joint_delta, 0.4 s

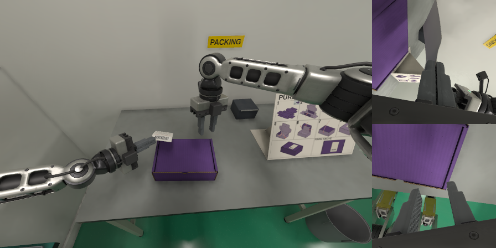R joints 87 22 -90 84 98 -95 36, 444 -72 213, -21 0 -98, 42 -90 -9, 36. L joints 48 69 -91 126 -55 -21 -139, 415 123 185, 69 -68 -25, 37 4 93, 0. Torso joints 487. Base. Head 0 45. Camera 122 0 562, 71 0 -71, 0 -100 0

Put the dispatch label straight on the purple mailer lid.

L498341458465589380392500
